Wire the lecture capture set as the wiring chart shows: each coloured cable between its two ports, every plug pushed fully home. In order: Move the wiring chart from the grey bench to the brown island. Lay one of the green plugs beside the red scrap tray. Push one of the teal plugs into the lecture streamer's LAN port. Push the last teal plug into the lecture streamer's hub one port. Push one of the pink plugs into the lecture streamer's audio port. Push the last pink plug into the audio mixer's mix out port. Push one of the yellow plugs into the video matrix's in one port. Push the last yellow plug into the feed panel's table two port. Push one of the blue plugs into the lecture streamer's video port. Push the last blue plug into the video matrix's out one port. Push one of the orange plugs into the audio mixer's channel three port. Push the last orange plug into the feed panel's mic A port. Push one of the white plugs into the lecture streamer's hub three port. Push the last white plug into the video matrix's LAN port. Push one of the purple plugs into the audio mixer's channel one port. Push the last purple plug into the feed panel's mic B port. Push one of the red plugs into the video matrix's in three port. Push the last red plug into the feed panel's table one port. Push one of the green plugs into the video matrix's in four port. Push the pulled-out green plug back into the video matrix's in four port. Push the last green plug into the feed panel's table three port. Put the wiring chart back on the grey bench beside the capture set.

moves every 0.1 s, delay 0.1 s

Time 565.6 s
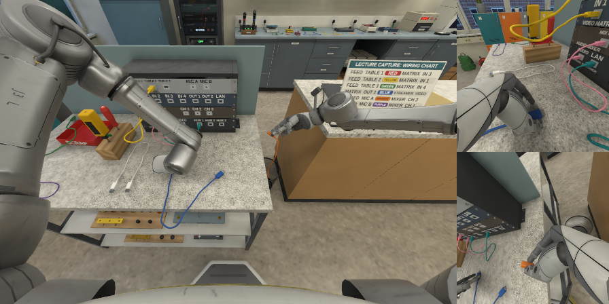C549 R548603370415543471502559581001t516535635i519558636m507548567r489547560e637537294 L441630353504586552600496499023t514477634i516422635m507453580r489457572e421517330 E500548

Rt508516495 L499487479504500501500e509493499
Rt508516495i502485494 L499491475507500502500e515501503
Rt508516495 L500494474510500502500e519510507
Rt508516495 L501497475510500502500
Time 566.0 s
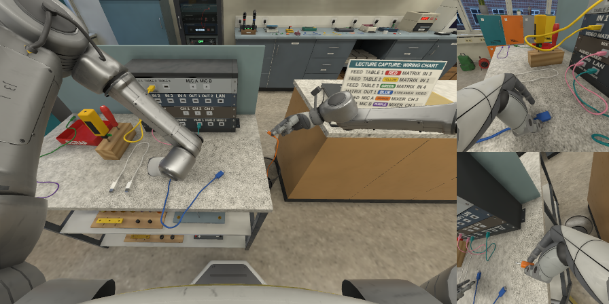C549 R548602370415543471502559581001t516535635i519558636m507548567r489547560e637536295 L441625346503583556600497499023t514477634i516422635m507453580r489457572e424514331 E500548

Rt508516495i501484493 L500499477509500502500
Rt508516495 L499500479507500502500
Rt508516495i502484494 L499499481
Rt508516495i503485494 L499500482502500501500
